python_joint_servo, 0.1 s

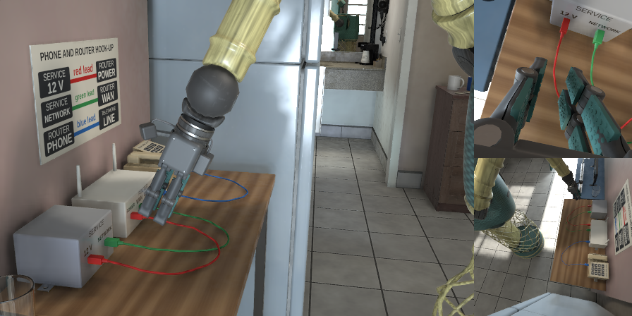R joints 135 -13 19 104 -66 -18 95, 785 25 163, 41 -6 -91, -21 -98 -3, 27. Torso joints 672. Base. Camera 703 844 490, -7 -96 -28, -100 6 2
arm.servo_j([2.353, -0.222, 0.332, 1.813, -1.144, -0.318, 1.655])
arm.gripper.move(0.027)
torso.move(0.672)
base.move(0.000, 0.000, 0.000)

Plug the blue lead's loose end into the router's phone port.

finish()
